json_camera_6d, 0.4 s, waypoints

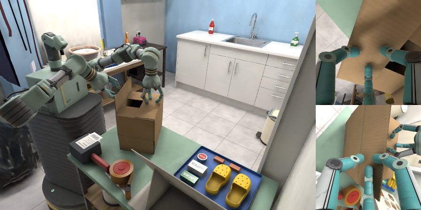R -214 -61 1023, 54 45 71, 81 -3 -59, 20, tips 0 -18 147, 15 9 146, -15 9 146. L -33 -26 1097, 0 86 50, -70 36 -62, 43, tips 0 33 144, 24 -14 143, -24 -14 144. Base. Camera 1544, 1 -87 -50
{"right": {"position": [-0.214, -0.061, 1.023], "rotation": [0.242, -0.891, 0.384, 0.809, -0.033, -0.587], "gripper": 0.020, "thumb": [0.000, -0.018, 0.147], "index": [0.015, 0.009, 0.146], "middle": [-0.015, 0.009, 0.146]}, "left": {"position": [-0.033, -0.026, 1.097], "rotation": [0.717, 0.354, -0.601, -0.697, 0.361, -0.620], "gripper": 0.043, "thumb": [0.000, 0.033, 0.144], "index": [0.024, -0.014, 0.143], "middle": [-0.024, -0.014, 0.144]}, "base": [0.000, 0.000, 0.000]}

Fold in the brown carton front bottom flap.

{"right": {"position": [-0.213, -0.060, 1.023], "rotation": [0.243, -0.891, 0.384, 0.809, -0.032, -0.587], "gripper": 0.021, "thumb": [0.000, -0.018, 0.147], "index": [0.016, 0.009, 0.147], "middle": [-0.016, 0.010, 0.147]}, "left": {"position": [-0.031, -0.021, 1.101], "rotation": [0.717, 0.356, -0.599, -0.697, 0.373, -0.612], "gripper": 0.065, "thumb": [0.000, 0.043, 0.148], "index": [0.034, -0.020, 0.146], "middle": [-0.034, -0.020, 0.147]}, "base": [0.000, 0.000, 0.000]}
